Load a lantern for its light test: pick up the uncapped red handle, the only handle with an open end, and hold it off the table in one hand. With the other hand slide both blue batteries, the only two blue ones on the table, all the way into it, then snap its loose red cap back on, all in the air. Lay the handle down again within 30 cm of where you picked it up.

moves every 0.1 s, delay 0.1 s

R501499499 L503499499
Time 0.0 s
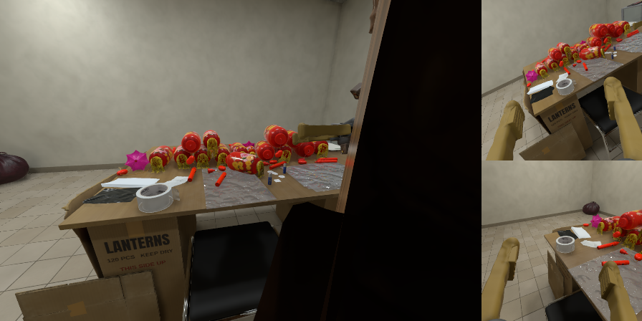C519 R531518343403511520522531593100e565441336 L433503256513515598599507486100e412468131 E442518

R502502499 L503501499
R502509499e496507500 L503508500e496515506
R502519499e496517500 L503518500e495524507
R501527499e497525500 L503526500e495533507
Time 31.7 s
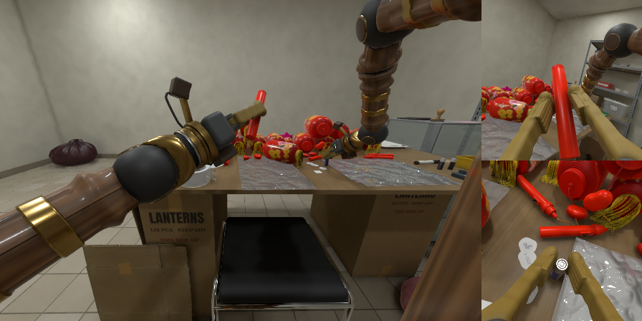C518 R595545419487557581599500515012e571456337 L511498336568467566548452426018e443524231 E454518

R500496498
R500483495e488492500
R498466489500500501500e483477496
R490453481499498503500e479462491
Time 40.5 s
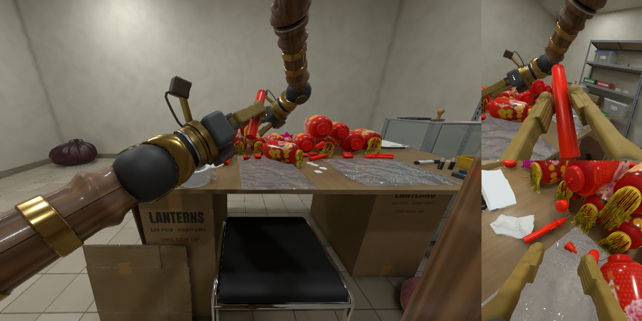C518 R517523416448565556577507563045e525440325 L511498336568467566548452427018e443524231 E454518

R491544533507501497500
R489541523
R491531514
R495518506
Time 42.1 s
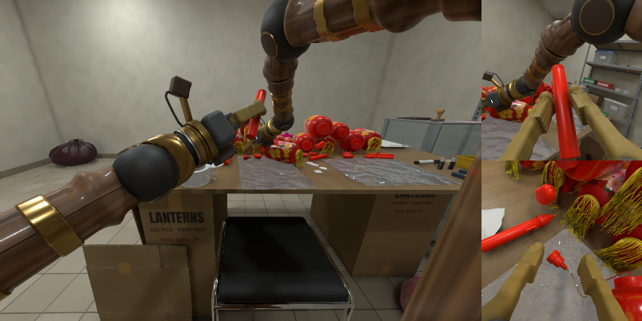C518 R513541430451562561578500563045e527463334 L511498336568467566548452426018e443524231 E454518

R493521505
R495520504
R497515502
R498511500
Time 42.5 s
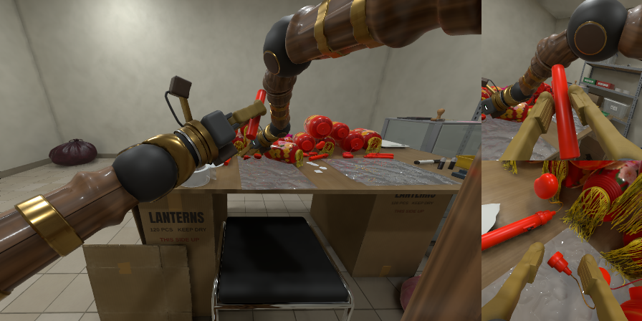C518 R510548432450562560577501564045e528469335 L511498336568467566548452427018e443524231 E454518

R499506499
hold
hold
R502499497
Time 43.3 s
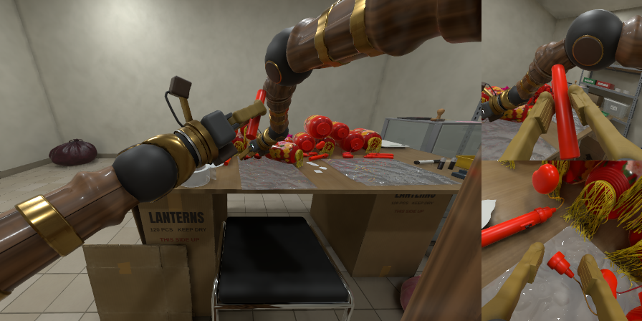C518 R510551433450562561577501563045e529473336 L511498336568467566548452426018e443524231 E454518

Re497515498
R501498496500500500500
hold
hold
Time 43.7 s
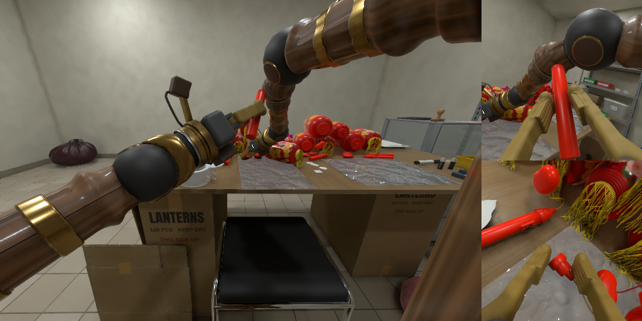C518 R510551433450561561577500563028e528473335 L511498336568467566548452426018e443524231 E454518

hold
R501499496500500500490
hold
R502495491
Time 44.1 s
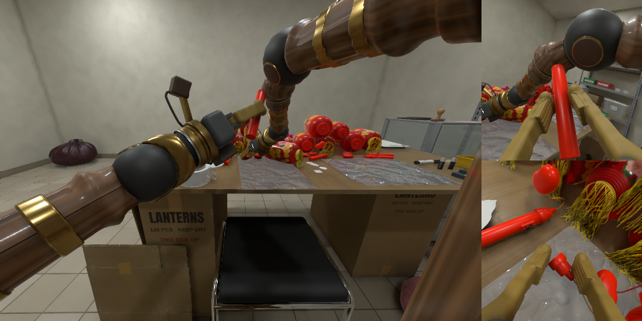C518 R510551433450562561577500563028e528473335 L511498336568467566548452426018e443524231 E454518

R503489480
R504486467
R505489456e478478489
R507496451e478481487
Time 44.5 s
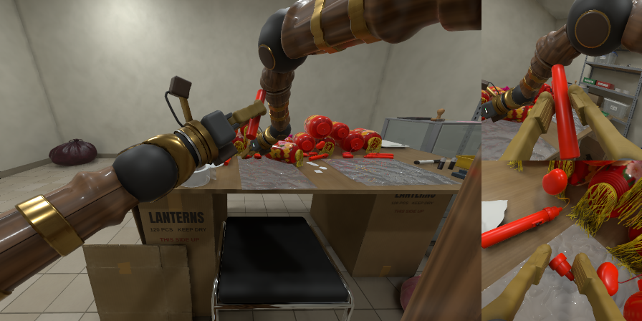C518 R510548426450561561578500563028e526468334 L511498336568467566548452426018e443524231 E454518

R507502450
R506506456
R504509467
R502509480
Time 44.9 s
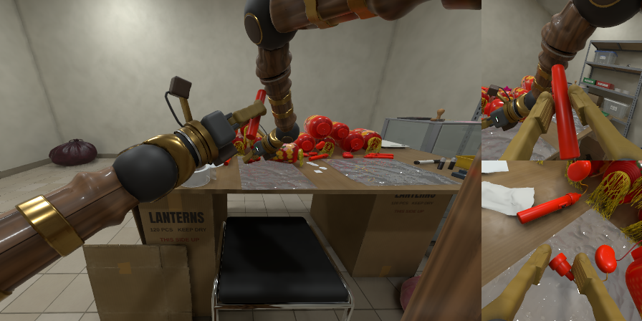C518 R512548411450561561578500563028e519459330 L511498336568467566548452426018e443524231 E454518

R501507489
R501503495500500500518
hold
hold
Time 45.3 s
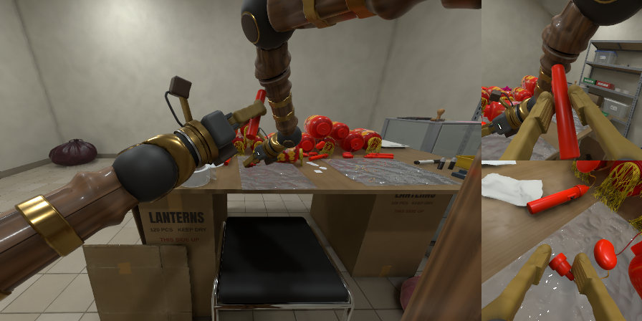C518 R512551408450561561578500563031e518459329 L511498336568467566548452426018e443524231 E454518

hold
hold
hold
hold
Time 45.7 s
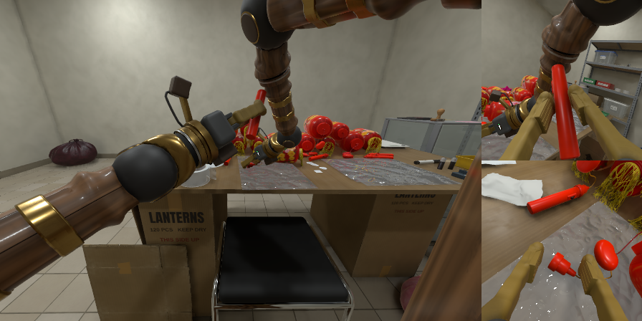C518 R512551408450561561578500563046e518459329 L511498336568467566548452426018e443524231 E454518

hold
hold
hold
hold
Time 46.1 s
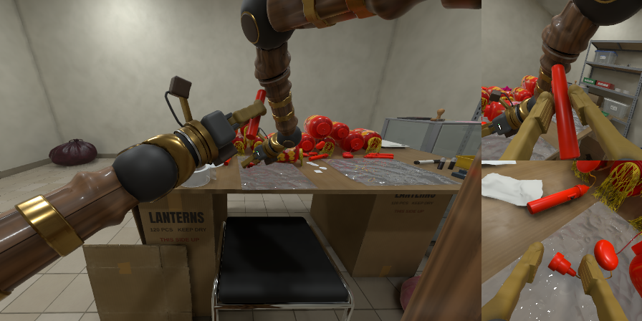C518 R512551408450561561578500563046e518459329 L511498336568467566548452426018e443524231 E454518

hold
R501483498500501500500
R501470498499503501500e496485494
R501470498496509502500e495481492
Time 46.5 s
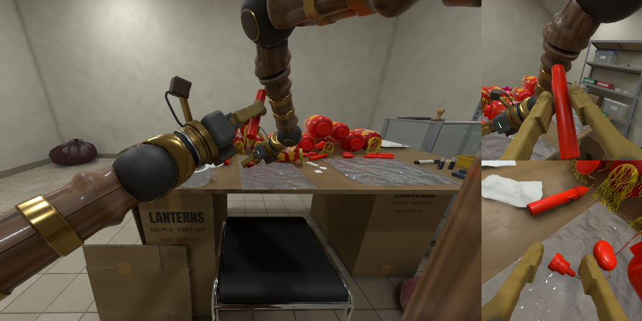C518 R512548408450561561578500563046e518458328 L511498336568467566548452426018e443524231 E454518

R501482499492514503500e494488493
R502494499490518504500
R502498499489520505497
R501499498489521505500
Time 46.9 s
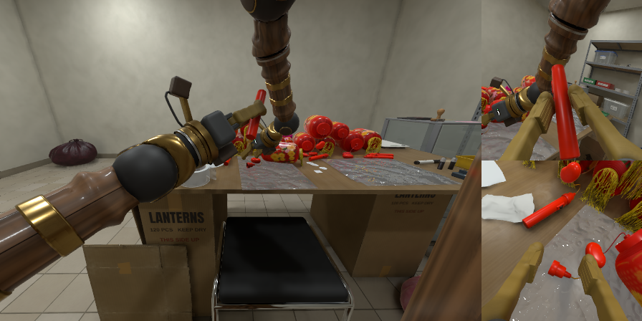C518 R513543408458565563587508549046e517450325 L511498336568467566548452426018e443524231 E454518

R501499498489521505500
R501500498489521505500
R502499498489521505500
R502500497489521505500
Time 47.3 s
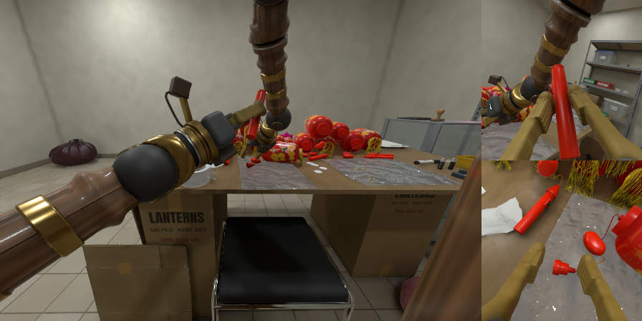C518 R513543408469571564595518525043e517446324 L511498336568467566548452426018e443524231 E454518

R501500496488520504500
R501501495488520504500
R501501495488520504497
R501501495489520504500
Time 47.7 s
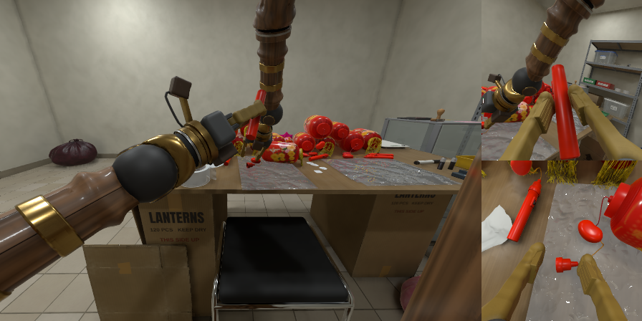C518 R513543408481578560597525499043e522441324 L511498336568467566548452426018e443524231 E454518

R500499496490521505500
R500499496490521505500
R500499496489521505500
R501499496489520505500
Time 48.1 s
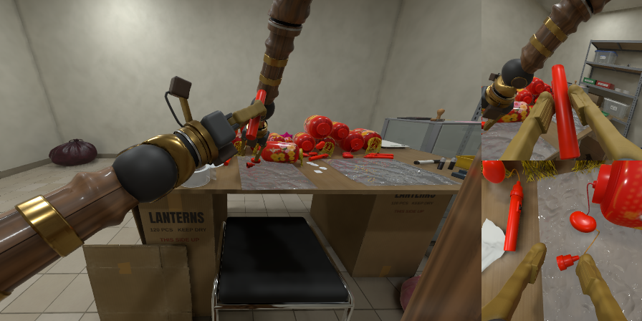C518 R513543408490584554592528472040e534438328 L511498336568467566548452426018e443524231 E454518

R501499496489520505500
R501499496489520505500
R501499496489521505497
R501500496489521505500
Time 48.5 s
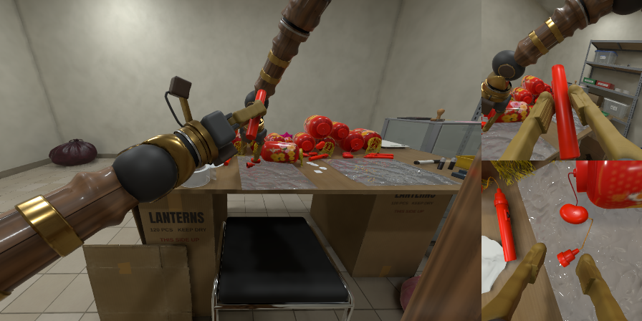C518 R513543408497590544581528448040e544440331 L511498336568467566548452426018e443524231 E454518

R501499496489521505500
R500499496489520505500
R500499496489520505500
R501499496489520504500
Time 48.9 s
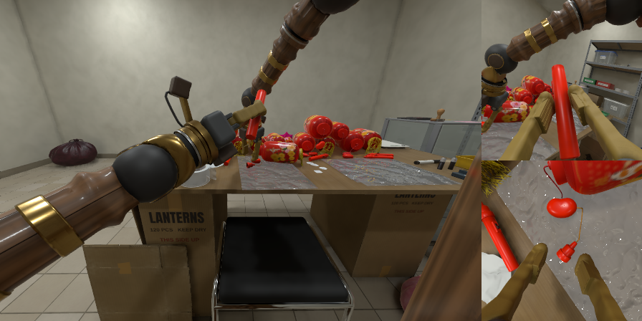C518 R513543407501595532564524427037e546444334 L511498336568467566548452427018e443524231 E454518

R501498496489521504500e492532508
R501497496490521504500e491533509
R501498495490520505500e493534509
R502498496491518504500e492535508
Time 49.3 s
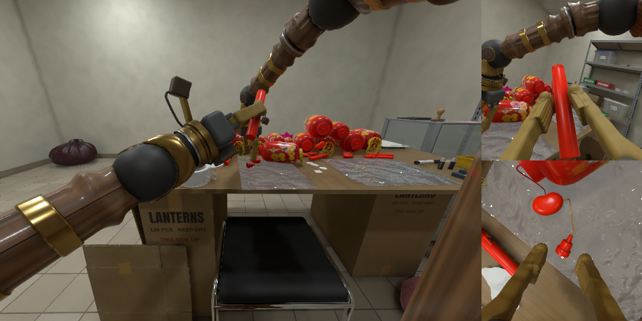C518 R513543407502598520543517411037e547450336 L511498336568467566548452427018e443524231 E454518

R502498496493514503500e493534508
R503498497496509502500e489528507
R503498497498505501500
hold
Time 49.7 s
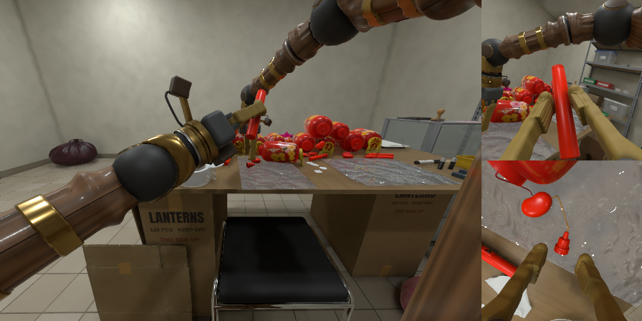C518 R513543406501599511528511405037e549455337 L511498336568467566548452426018e443524231 E454518

hold
hold
hold
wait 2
R502497498
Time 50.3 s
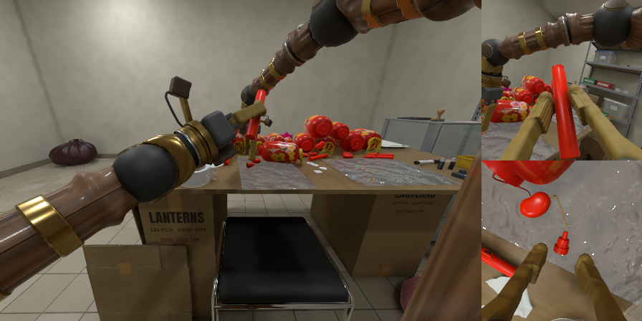C518 R513543406500599511527510404037e549456338 L511498336568467566548452426018e443524231 E454518

hold
hold
hold
R503508498501500499496
R503518499501500499495
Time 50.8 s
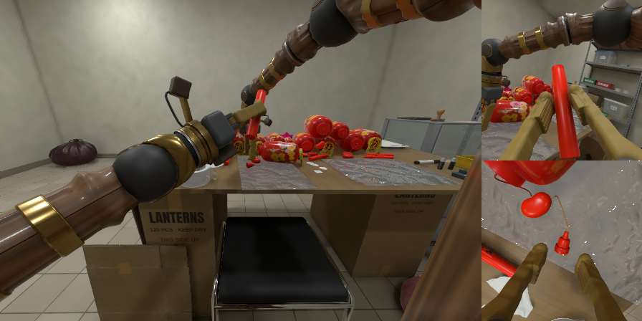C518 R513543406500599511527510404037e549456338 L511498336568467566548452426018e443524231 E454518

R503523499
R503521498500500500500
R502516498
R502511497
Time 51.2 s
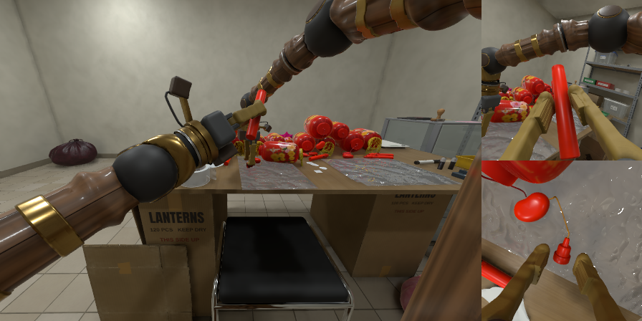C518 R513549407501599511527510404032e547460338 L511498336568467566548452427018e443524231 E454518

R502506497
hold
hold
hold
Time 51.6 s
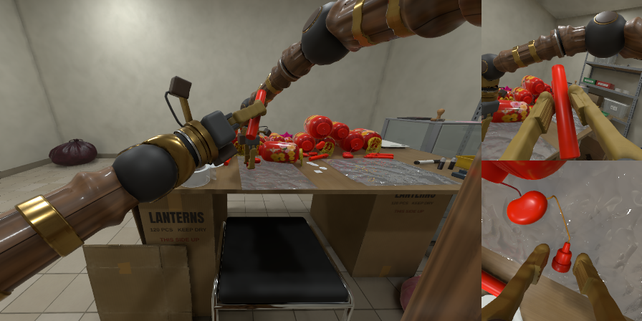C518 R513553407501599511527510404032e547463339 L511498336568467566548452426018e443524231 E454518

R503498496501500500477
hold
hold
hold
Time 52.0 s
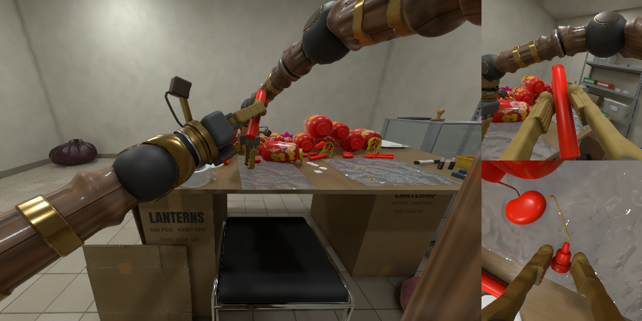C518 R513553407501599511527511404023e547463339 L511498336568467566548452426018e443524231 E454518

hold
hold
R502495497 L500500499500499501500
R502483497 L496507500500498505500
R501470495500499499500 L490516503499496510500
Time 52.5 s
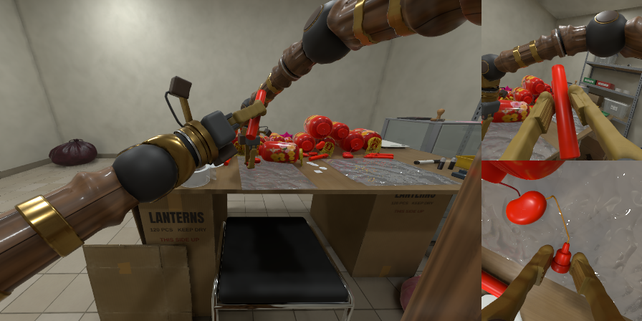C518 R513553407500599511527511404022e547463339 L511498336568468566549453427018e443524231 E454518

R499462488498497497500 L484525505499494514500
R497462479496494495500 L480531507499493517500e485491499
R494470469494489492500 L477535507498492519500e485490499
R492479462492486490500 L477535508498492520500
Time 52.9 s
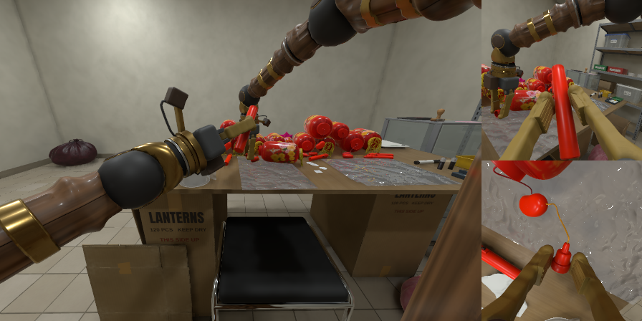C518 R512542404503600509532508406022e549455337 L506507339567479571560461431018e439522230 E454518

R490486458490484489500 L477535508498492520500
R488489456490483489500 L477535508498492520500
R488490456490483489500 L476536508498492520500
R488490456490483489500 L476535507498492520500
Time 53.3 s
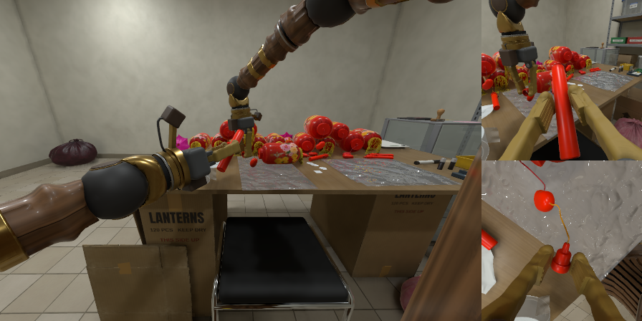C518 R508537391514599500549493413022e546449335 L498519342564495577574475438018e433519229 E454518

R489489456490483488500 L476535507498492520500
R489490457490483488500 L477534508498492520500
R489490458490483489500 L481531511498492518500
R489491460491485490500 L486526514498493516500
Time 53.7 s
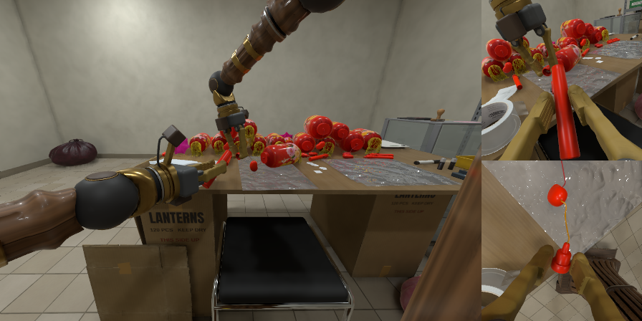C518 R503534377527596493563477426022e540444332 L490531345555510583583491445018e429514230 E454518

R490497466493489492500 L496516517499495511500
R492503472495493495500 L504506518
R495505482 L507500513
R499504491499499499500
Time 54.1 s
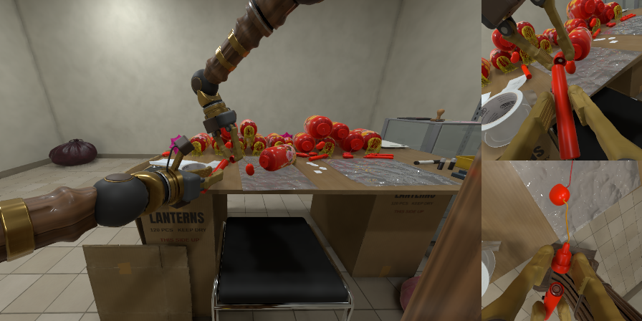C518 R499534366537592490570466437022e534443330 L488537351550517585586501450018e432510234 E454518

hold
R501499498
hold
hold
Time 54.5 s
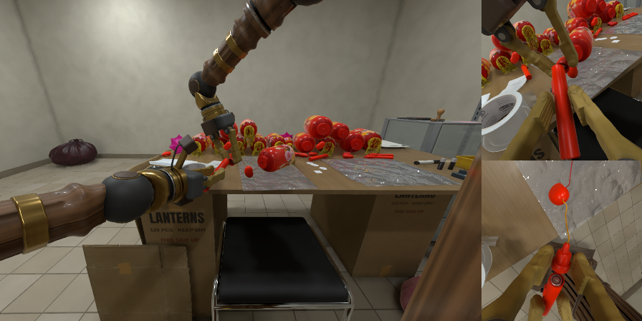C518 R499535365537592490570465437022e533443330 L488537352549518585587501450018e434510236 E454518

hold
hold
R501497499502499498500
R500495499504498497500
R499493499505497496500
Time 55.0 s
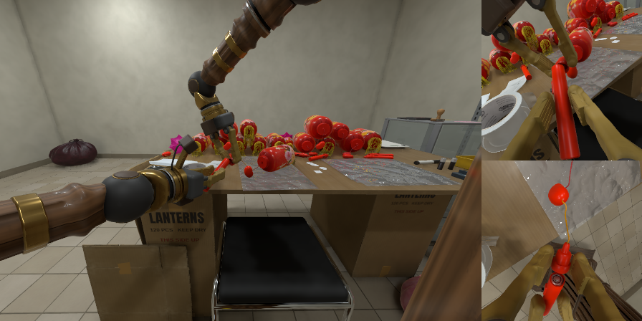C518 R498534365538592490570465437022e533443330 L489537352549517585587501450018e434510236 E454518

R499492499506497495500
R499494498505498496500
R499497496
R499499495
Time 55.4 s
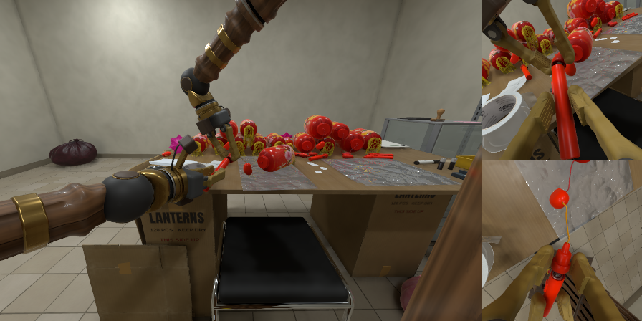C518 R497532365543590497570465437022e530441328 L489537352549517585587501450018e434510236 E454518

R499500495
R499500496
R500500496
hold
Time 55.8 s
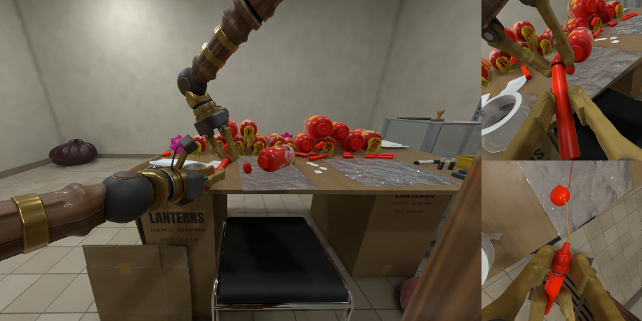C518 R496533364543590498570465437022e529441327 L489537352549517585587501450018e434510236 E454518

R500498497
R499497497
R499496497
R500496498503499497500
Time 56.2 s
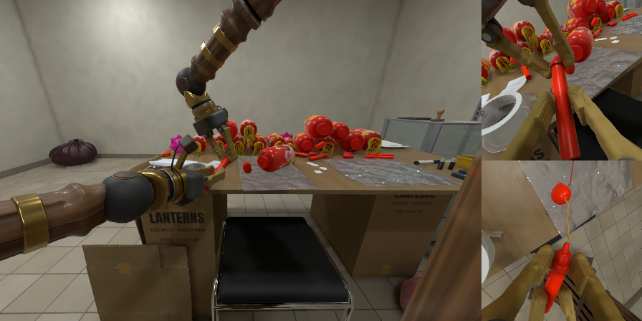C518 R496533363543590498570465437022e528441327 L489537352549517585587501450018e434510236 E454518

R500496498508496493500 L501498498500500501500
R500496498512494489500
R499497498513493488500
R500498498513494489500
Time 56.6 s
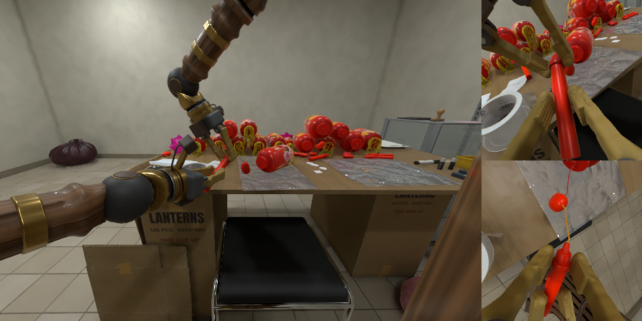C518 R495532363550586507570465437022e525439325 L488537352549518585587501450018e434510236 E454518

R500499498511495491500
R501500497508496493500
R501501497
R501502497
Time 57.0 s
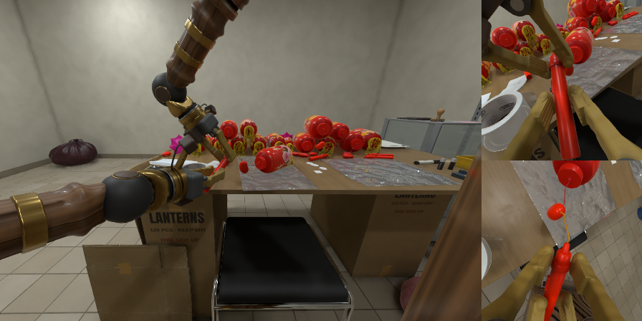C518 R495532363558579520569465437022e517439320 L488537352549518585587501450018e434510236 E454518

hold
hold
hold
hold
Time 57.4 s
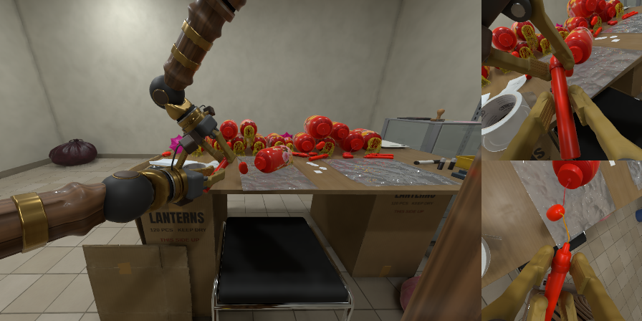C518 R495532362559578521569465437022e516439319 L488537352549518585587501450018e434510236 E454518

R502499498
hold
R503500498
hold
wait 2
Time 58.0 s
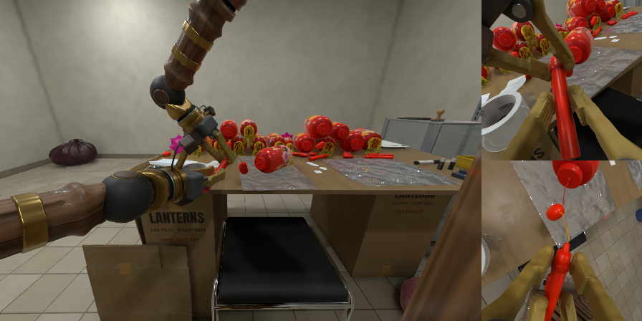C518 R495533362558578521570465437022e516439320 L489537352549518585586501450018e434510236 E454518

R500500496
R499502494
R497503492
R497504491
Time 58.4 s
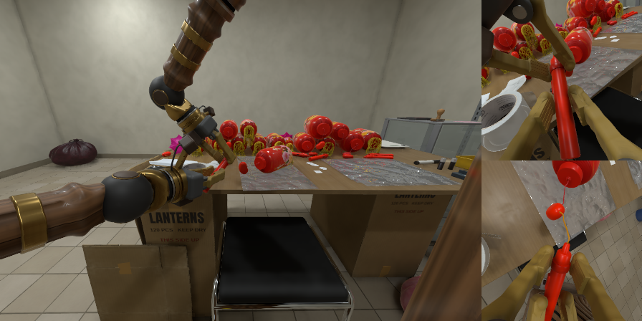C518 R495533362559578521569465437022e516439319 L488537352549518585586501450018e434510236 E454518

R496504490
R496504489
hold
R498503491
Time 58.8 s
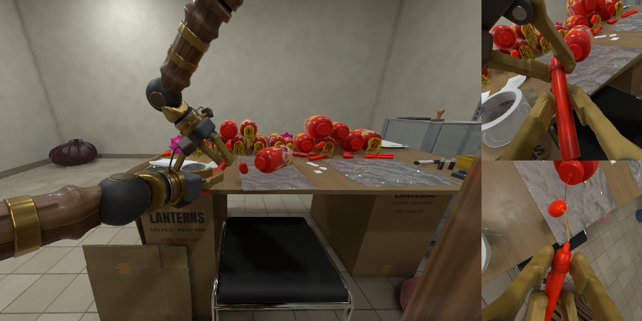C518 R494534360559578522569465437022e514440319 L488538351549519585586501450018e433510235 E454518

L505493503
hold
R500500495
R502498498
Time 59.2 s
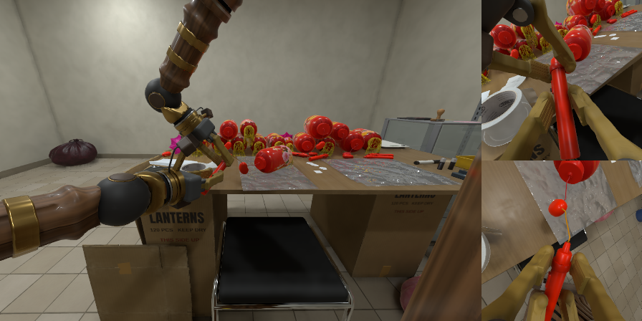C518 R494534360559578522569465437022e514440319 L488538351549519585586501450018e432509235 E454518

R503497501
R504496503
hold
hold
